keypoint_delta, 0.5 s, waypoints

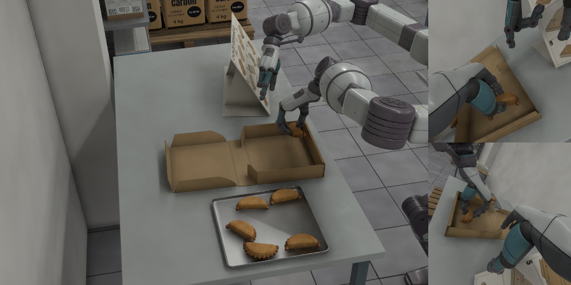R 152 1051 1724, -9 97 -21, -38 -23 -90, 67, tips 21 -1 153, 22 118 154, 9 54 93. L 230 1110 1565, 0 100 -1, 99 0 11, 19, tips 22 -39 154, 30 -78 155, 5 -77 155. Base. Camera 1195, -3 60 80, 100 5 0

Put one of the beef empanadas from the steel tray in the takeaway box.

R499501500502500504499498496t501499500i500500500m500500500 L500558500485499500515499504t500497499i500503499m500502499 B500500500
